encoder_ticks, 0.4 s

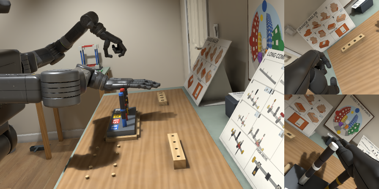R joints 93 12 -94 107 22 -93 96, 536 46 82, 46 0 -89, 89 0 46, 29, tips 55 104 74, 27 143 97, 5 153 102, -18 145 98, -39 123 85. L joints 98 82 -61 109 84 -86 26, 441 417 216, 1 0 -100, -100 0 -1, 15, tips 17 -26 107, 17 -68 108, 6 -43 74, -9 -40 66, -21 -39 59. Torso joints 232. Base. Camera 581 -996 371, -2 97 -24, 100 0 -10
3101,2187,976,3263,2298,994,3138,29,55,104,74,27,143,97,5,153,102,-18,145,98,-39,123,85,3158,2981,1355,3287,3002,1070,2341,15,17,-26,107,17,-68,108,6,-43,74,-9,-40,66,-21,-39,59,232,0,0,2048

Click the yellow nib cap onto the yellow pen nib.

3098,2185,956,3265,2278,993,3153,29,56,104,75,27,143,97,5,153,102,-17,144,98,-39,123,85,3161,2978,1357,3284,3003,1066,2340,15,17,-26,107,17,-68,108,6,-43,74,-9,-40,66,-21,-39,59,230,0,0,2048
